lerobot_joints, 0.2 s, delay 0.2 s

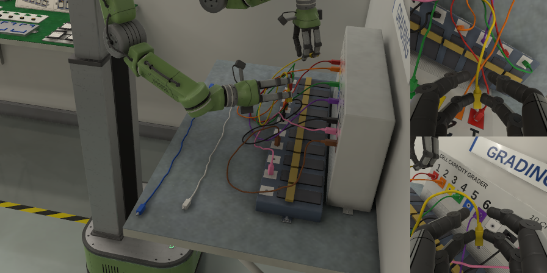R joints 32 -36 39 79 114 -73 -21, 504 -196 206, 86 51 -1, 43 -72 54, 23, tips 19 -19 147, 18 20 147, -18 11 146, -18 -10 145. L joints -14 2 45 72 55 -141 4, 545 80 197, 15 -4 -99, -42 90 -10, 23, tips 18 20 147, 18 -19 147, -18 -12 145, -18 9 145. Torso joints 823. Base. Camera 553 -1385 816, -19 81 -55, 97 23 2
{"right_j1.pos": 31.6, "right_j2.pos": -36.5, "right_j3.pos": 39.4, "right_j4.pos": 78.8, "right_j5.pos": 114.3, "right_j6.pos": -73.5, "right_j7.pos": -21.3, "right_grip.pos": 18, "right_thumb_x.pos": 18.6, "right_thumb_y.pos": -19.4, "right_thumb_z.pos": 146.7, "right_index_x.pos": 18.4, "right_index_y.pos": 19.7, "right_index_z.pos": 146.9, "right_middle_x.pos": -18.4, "right_middle_y.pos": 11.2, "right_middle_z.pos": 145.6, "right_ring_x.pos": -18.4, "right_ring_y.pos": -10.4, "right_ring_z.pos": 145.1, "left_j1.pos": -14.2, "left_j2.pos": 2.0, "left_j3.pos": 44.7, "left_j4.pos": 71.9, "left_j5.pos": 54.5, "left_j6.pos": -140.7, "left_j7.pos": 4.1, "left_grip.pos": 18, "left_thumb_x.pos": 18.0, "left_thumb_y.pos": 19.7, "left_thumb_z.pos": 146.6, "left_index_x.pos": 18.4, "left_index_y.pos": -19.4, "left_index_z.pos": 146.7, "left_middle_x.pos": -18.4, "left_middle_y.pos": -12.3, "left_middle_z.pos": 145.1, "left_ring_x.pos": -18.4, "left_ring_y.pos": 9.3, "left_ring_z.pos": 145.3, "t1.pos": 823.0, "forward.pos": 0.0, "left.pos": 0.0, "turn_left.pos": 0.0}

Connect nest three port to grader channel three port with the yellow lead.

{"right_j1.pos": 15.8, "right_j2.pos": -39.5, "right_j3.pos": 34.2, "right_j4.pos": 73.8, "right_j5.pos": 134.7, "right_j6.pos": -53.4, "right_j7.pos": -33.8, "right_grip.pos": 18, "right_thumb_x.pos": 18.7, "right_thumb_y.pos": -19.5, "right_thumb_z.pos": 146.7, "right_index_x.pos": 18.4, "right_index_y.pos": 20.0, "right_index_z.pos": 147.0, "right_middle_x.pos": -18.4, "right_middle_y.pos": -39.0, "right_middle_z.pos": 100.1, "right_ring_x.pos": -18.4, "right_ring_y.pos": 38.8, "right_ring_z.pos": 100.7, "left_j1.pos": -18.5, "left_j2.pos": 13.5, "left_j3.pos": 35.0, "left_j4.pos": 66.1, "left_j5.pos": 54.0, "left_j6.pos": -140.1, "left_j7.pos": -12.5, "left_grip.pos": 19, "left_thumb_x.pos": 18.1, "left_thumb_y.pos": 19.7, "left_thumb_z.pos": 146.6, "left_index_x.pos": 18.4, "left_index_y.pos": -19.1, "left_index_z.pos": 146.7, "left_middle_x.pos": -18.4, "left_middle_y.pos": 37.6, "left_middle_z.pos": 101.9, "left_ring_x.pos": -18.4, "left_ring_y.pos": -40.0, "left_ring_z.pos": 100.0, "t1.pos": 823.7, "forward.pos": 0.1, "left.pos": -0.1, "turn_left.pos": 0.0}
